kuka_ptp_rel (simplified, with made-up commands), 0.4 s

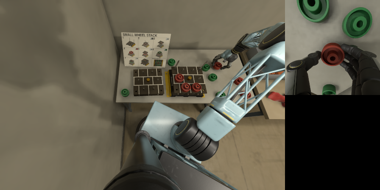R joints 15 60 5 72 -5 48 -76, 870 -176 47, 0 1 -100, 39 92 1, 68, tips 0 -46 176, 30 34 177, 0 46 178, -30 36 178. Torso joints 564. Base. Camera -11 227 867, 29 15 -95, 45 -89 0

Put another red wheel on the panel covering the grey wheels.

PTP_REL {A1 0.45, A2 -10.20, A3 0.29, A4 14.40, A5 0.06, A6 -4.19, A7 1.13}
GRIP(53.5)
